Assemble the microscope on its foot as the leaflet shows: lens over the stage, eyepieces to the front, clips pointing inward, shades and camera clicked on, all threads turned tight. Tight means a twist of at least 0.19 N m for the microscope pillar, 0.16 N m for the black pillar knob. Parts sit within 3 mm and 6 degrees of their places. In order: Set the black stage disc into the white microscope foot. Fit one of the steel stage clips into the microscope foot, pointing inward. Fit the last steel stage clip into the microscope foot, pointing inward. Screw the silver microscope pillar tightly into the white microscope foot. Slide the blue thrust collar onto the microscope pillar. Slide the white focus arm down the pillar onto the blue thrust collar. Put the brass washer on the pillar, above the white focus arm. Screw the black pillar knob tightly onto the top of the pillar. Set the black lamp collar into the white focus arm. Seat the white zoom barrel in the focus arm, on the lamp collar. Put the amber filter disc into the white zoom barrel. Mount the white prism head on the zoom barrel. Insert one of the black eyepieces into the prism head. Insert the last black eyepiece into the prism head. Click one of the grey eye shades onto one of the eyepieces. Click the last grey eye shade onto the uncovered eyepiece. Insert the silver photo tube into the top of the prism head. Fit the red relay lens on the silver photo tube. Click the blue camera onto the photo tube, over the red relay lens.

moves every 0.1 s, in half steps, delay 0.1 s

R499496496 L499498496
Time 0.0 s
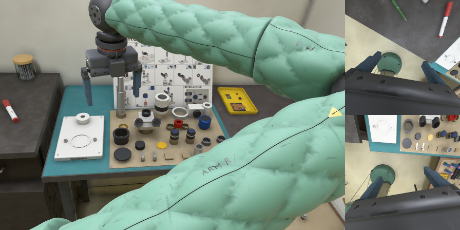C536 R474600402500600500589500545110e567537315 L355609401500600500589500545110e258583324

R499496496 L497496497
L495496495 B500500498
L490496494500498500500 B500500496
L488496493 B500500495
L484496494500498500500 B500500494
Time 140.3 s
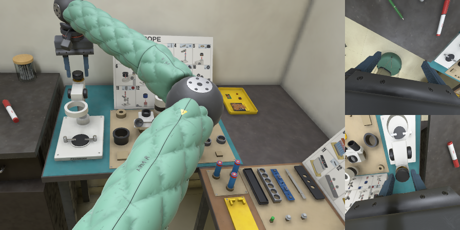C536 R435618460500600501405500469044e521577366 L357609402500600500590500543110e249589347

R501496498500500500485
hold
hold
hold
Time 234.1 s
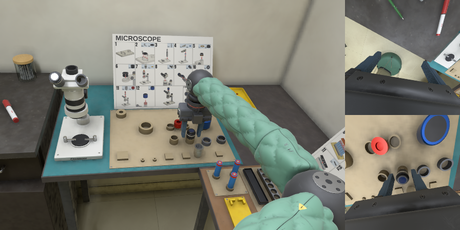C536 R535662446500600500599500516046e575595325 L358609401500600500590500543110e249589347

R498496499500498500460
R498496499500500500460
R499496496500500500466
hold
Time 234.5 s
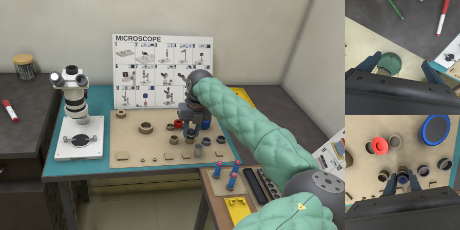C536 R534662446499600500599501517031e575595325 L358609402500600500590500543110e249589347

hold
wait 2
R498484499
R498466499e490486517
R497440497
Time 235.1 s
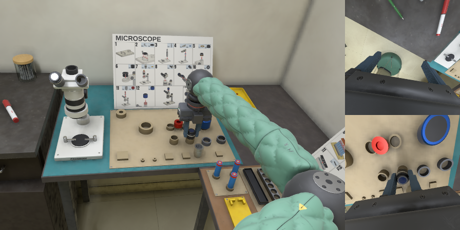C536 R534661446499600500599501517031e575593325 L358609402500600500590500543110e249589347

R493416496
R481400490504500499500
R470398485508500500500e498468500
R454402478513500503500e501470498
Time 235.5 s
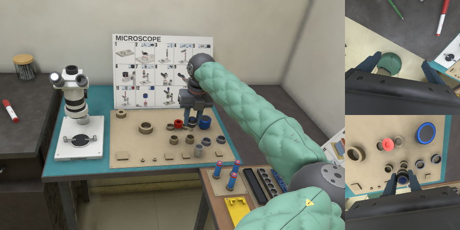C536 R532643444500600503599500517031e576586322 L358609402500600500590500543110e249589347

R442412473515500504500e503478495
R433424469517500504500e504486493
R426428467519500504500e504484491
R424430465520500505500
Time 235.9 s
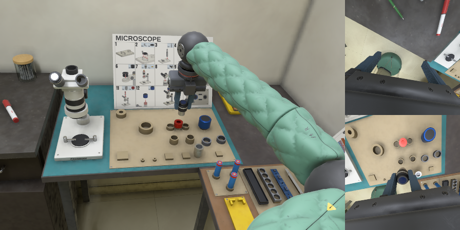C536 R521627440498599513599500517031e579583319 L357609401500600500590500543110e249589347

R421432464520500505500
R421436464520500505500
R417436463522500505500
R418442460522500505500e497486503
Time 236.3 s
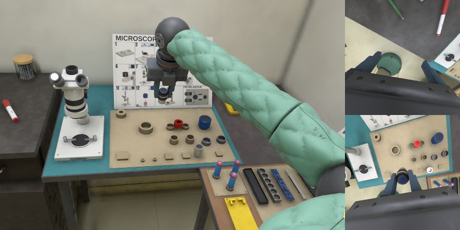C536 R503612432495596529599501517031e580579315 L357609402500600500590500543110e249589347

R414444459524500505500e495484505
R411448458524500505500e492486510
R410450458524500505500e489488515
R410454458524500505500e486490520
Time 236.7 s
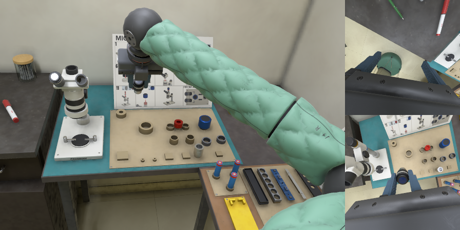C536 R483599423492588548599500516031e580574315 L357609401500600500590500543110e249589347

R410458458524498506500e483490523
R410460458526498506500
R410464458526500504500
R415482473522500505500
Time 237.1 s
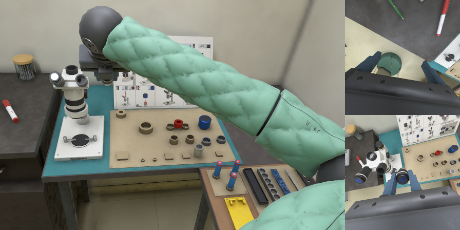C536 R465592415489578561599501517031e578572317 L357609402500600500590500543110e249589347

R431500496517500504500
R457512510e476504535
R483514514504500501500
R498508509
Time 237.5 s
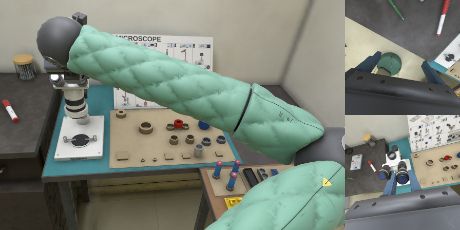C536 R450591414487569571599501517031e571571326 L357609402500600500590500543110e249589347

hold
hold
hold
hold
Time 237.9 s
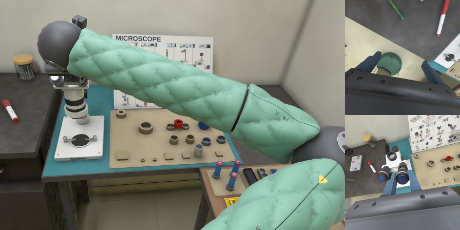C536 R450592415487569571599501517031e571571326 L357609401500600500590500543110e249589347

hold
R501498498
R503498497
hold
hold
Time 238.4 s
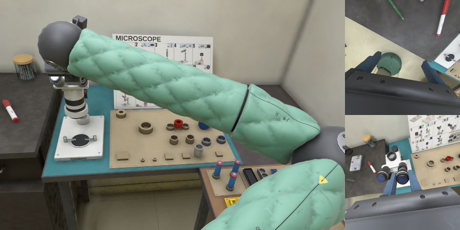C536 R450593415487569571599501517031e572572326 L357609402500600500590500543110e249589347

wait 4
R500498500
R499498502500498502500
R499500504
R500500502
R500500502
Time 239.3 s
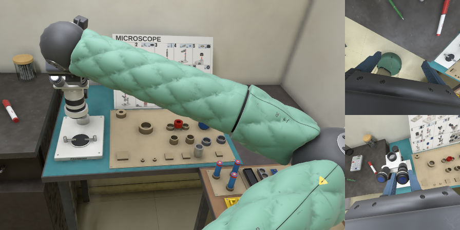C536 R450593416486569571598502518031e572572326 L357609402500600500590500543110e249589347

R499502502
R499502502
R500500500
R500498498
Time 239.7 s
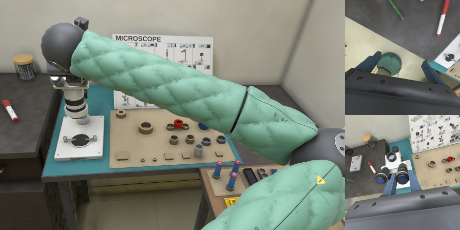C536 R450594417486569571598502518031e571573326 L357609402500600500590500543110e249589347

hold
hold
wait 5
R499504504
R497512513
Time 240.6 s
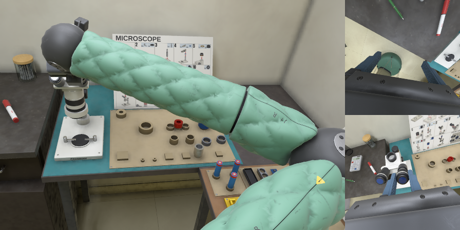C536 R450595417486569571598502518031e571573327 L357609401500600500590500543110e249589347

R497512513
R498506509
R500502502
hold
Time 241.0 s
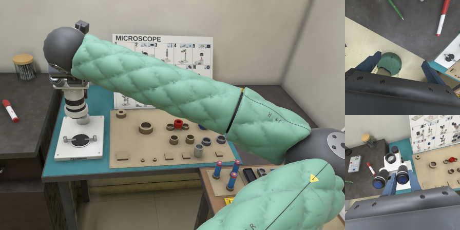C536 R449597420486569571598502518031e570574328 L357609402500600500590500543110e249589347

hold
hold
R500496498500500500511
hold
hold
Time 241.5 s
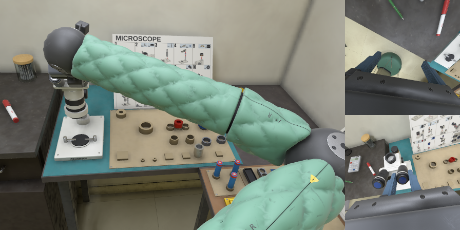C536 R449597420486569571598502518039e570575328 L357609402500600500590500543110e249589347

R501498498
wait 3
R502488489
R505476476
R512458456
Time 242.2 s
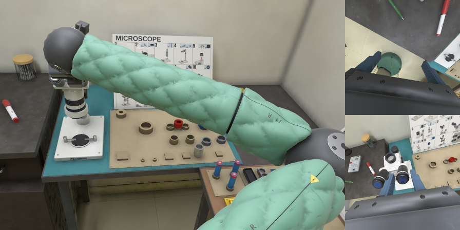C536 R449596419486569571598502518042e571574327 L357609402500600500590500543110e249589347

R523448443498500499506e520478471
R552464450491498496500e534486453
R577494469484494494500e540506445
R586528500482494494500e538524452
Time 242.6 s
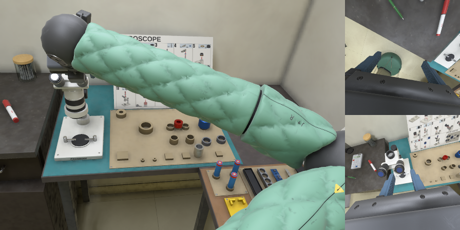C536 R458588408487572568598501519042e578571316 L357609401500600500590500543110e249589347

R586552524480494495500
R583564535480494495500
R580562534482494492500
R580562532482494492500
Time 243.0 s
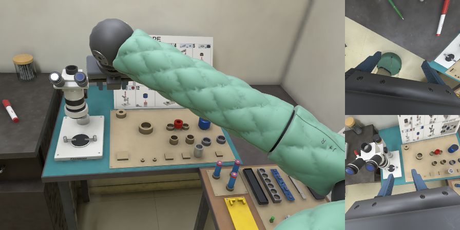C536 R474598413486581557597500523048e583576310 L357609402500600500590500543110e249589347

R582562532482494494500e504518493
R580560532482496494500
R580560534482496492500
R578560534482494492500
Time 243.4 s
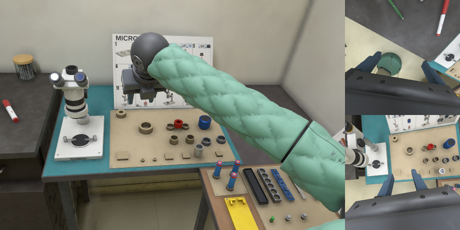C536 R495614421489589543596499528048e586582306 L357608401500600500590500543110e249589347

R578560532482494494500
R580560532482494494500
R582560533482494492500e487512524
R578556532484496492500
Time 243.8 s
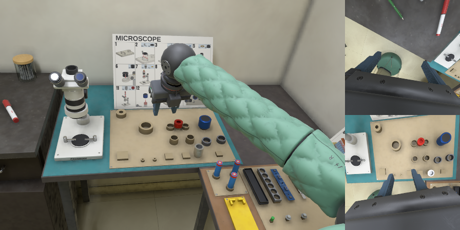C536 R513629429491595529594499533048e586585307 L358609402500600500590500543110e249590347

R580558534482496492500
R580560534482494492500
R578556532484494494500
R577558531482494494500e474514544
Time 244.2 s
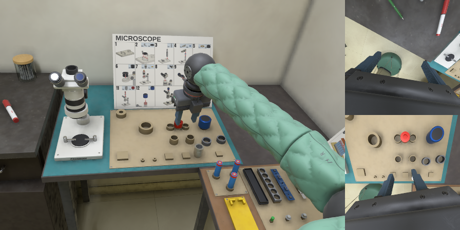C536 R529641436494598517593499537048e584588311 L358609402500600500590500543110e249590347

R578558532482494492500e467512551
R567558529485496491500
R555558524488496493500
R532544513
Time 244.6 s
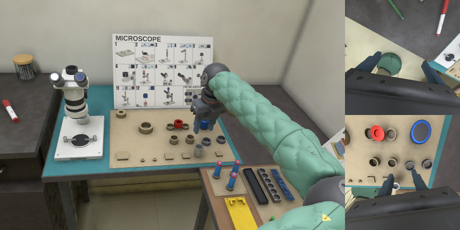C536 R547656444499600502591500541048e578592320 L358609402500600500590500543110e249589347

R509530504498500499500
R500510498
R497500497
hold
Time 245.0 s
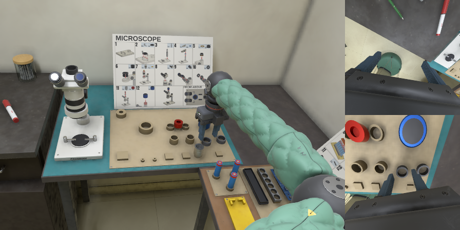C536 R550663445500600500591501542048e577594321 L358608401500600500590500543110e249589347

hold
hold
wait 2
R496494499
hold
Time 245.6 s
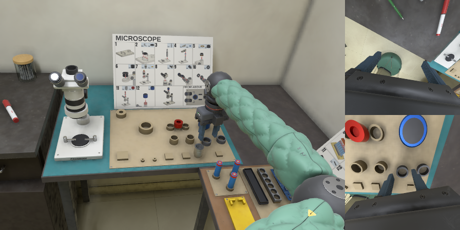C536 R550663445500600500591500542048e577594321 L358609402500600500590500543110e249589347

hold
hold
R497508497
R497518497
R497524497
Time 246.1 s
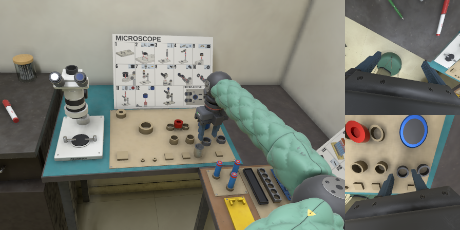C536 R550663445500600500591500542048e577595321 L358609401500600500590500543110e249589347

R498520499e487506515
R498510499e487502515
Re489508513
hold
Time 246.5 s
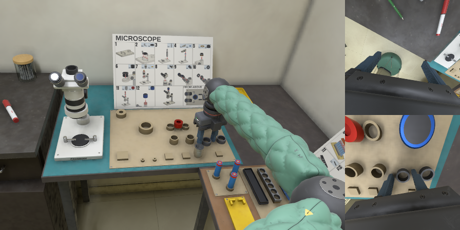C536 R549668445500600500591500542048e577596322 L358608402500600500590500543110e249589347

R500498498500500500460
R500496498500500500460
R498496499500500500460
R498496499502500500467
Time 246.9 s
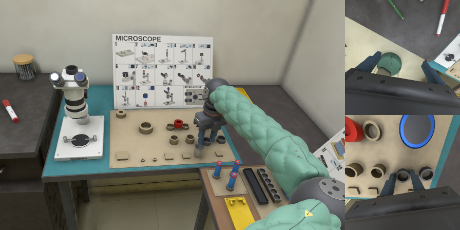C536 R550668445500600500591500542033e577596322 L358609402500600500590500543110e249589347

hold
R499496496
hold
hold
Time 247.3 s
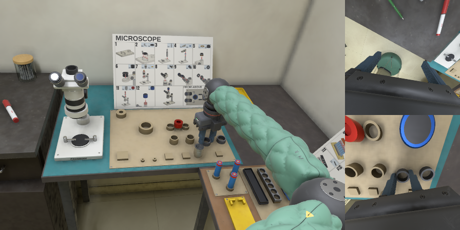C536 R550668445500600500591500542033e577596321 L358609402500600500590500543110e249589347

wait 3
R498484499
R495466497
R487442491
R475424481504502501500
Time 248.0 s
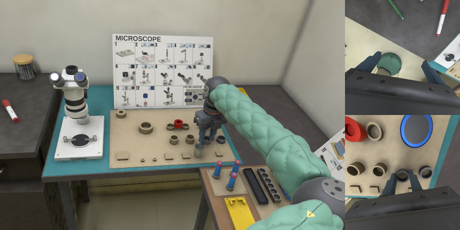C536 R549664445500600500591500542033e578594320 L358609402500600500590500543110e249589347

R455420466509504504500e512476481
R435430454514504505500e518480473
R426440448514504505500e518488471
R423446445514504507500e516492473
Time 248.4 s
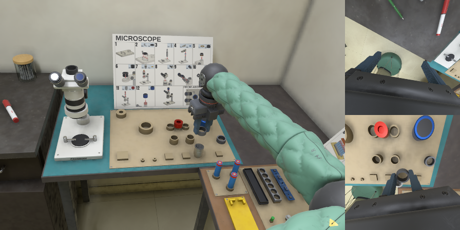C536 R540650438498600507592499539033e582590314 L358609401500600500590500543110e249589347

R421448445516504506500e516494471
R420448443516506506500e513494476
R418448444514506507500e510498481
R419444448514504507500e507490486
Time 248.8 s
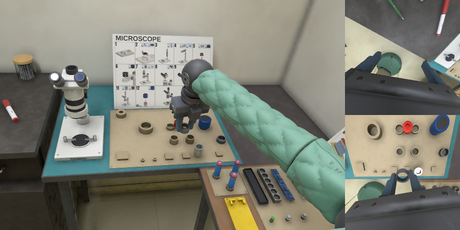C536 R521638425495598521594498535033e588587303 L358608402500600500590500543110e249589347

R417446448516504506500e504492491
R416444452516506506500e501494498
R413444457516506506500e494490510
R410444462516504506500e492486516
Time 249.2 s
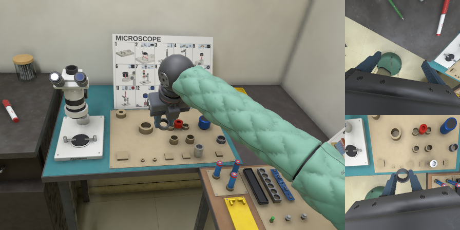C536 R506627416492595531595498531033e589585300 L358608401500600500590500543110e249589347

R410442468518504506500e486486526
R411440472518504506500e483480531
R410444477516504506500
R405440482516506506500
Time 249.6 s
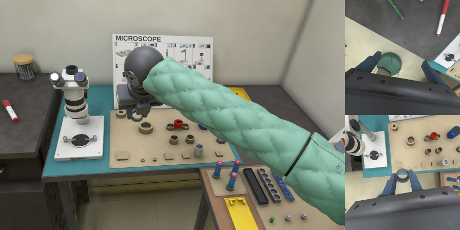C536 R484614408489588546596498527033e586580305 L357609402500600500590500543110e249589347

R406442488518506506500
R405442490518506508500e461476559
R407440490518504506500e459472559
R407438490518504506500e452470563
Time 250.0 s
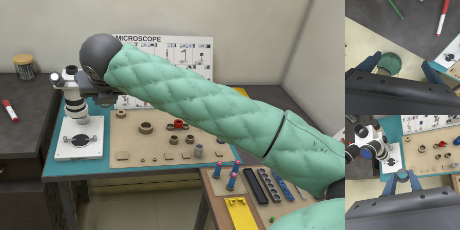C536 R463602406487581557597499522033e579574317 L357609402500600500590500543110e249589347

R405440492518506506500e445472569
R410446495518506506500e444472565
R419464507515504504500
R431484519512502505500
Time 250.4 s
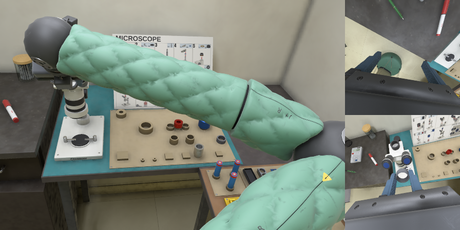C536 R443590405487572568598501518033e567567330 L357609402500600500590500543110e249589347

R459502525507502504500
R484512520
R500510508
hold
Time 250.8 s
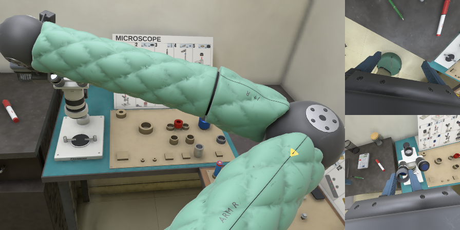C536 R435591411486569571599502517033e562568336 L357609402500600500590500543110e249589347

hold
R501496498
hold
hold
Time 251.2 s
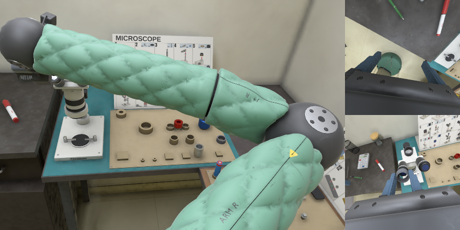C536 R435591411486569571599502517033e562568336 L357609401500600500590500543110e249589347

R503498497
hold
R503498497
hold
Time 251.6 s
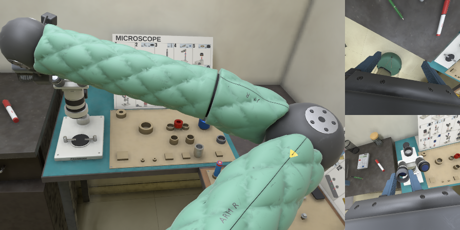C536 R435591411486569571599502517033e562568336 L357609402500600500590500543110e249589347

hold
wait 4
R500498500
R499500502
R499500504498500499500
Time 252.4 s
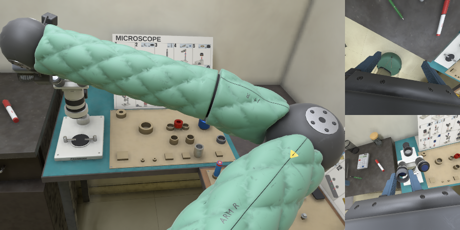C536 R435591411486569571599502517033e562568336 L357609402500600500590500543110e249589347

R501502504
R500502502500500500500
R500502502
hold
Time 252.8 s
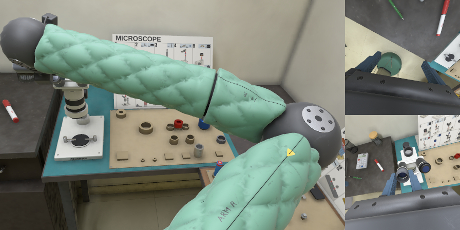C536 R435592412487570570599502517033e562568336 L357609402500600500590500543110e249589347

hold
hold
hold
R500500500
R501502504
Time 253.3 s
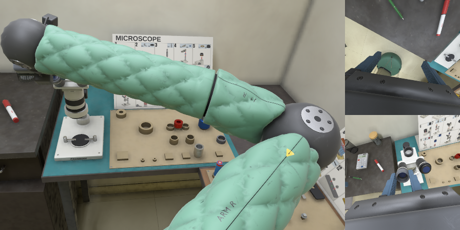C536 R435593413487570571599502517033e561569337 L357609402500600500590500543110e249589347

R501506506
R500508508e496508507
R498512511e494504508
R501516512e496510507
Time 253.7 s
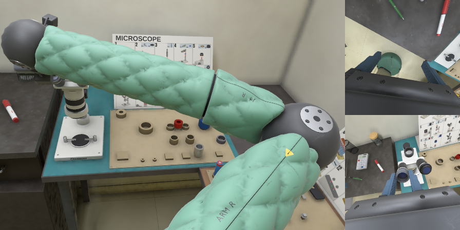C536 R434593413487569571599502517033e561568337 L357608401500600500590500543110e249589347

R501516512
hold
hold
R501512506
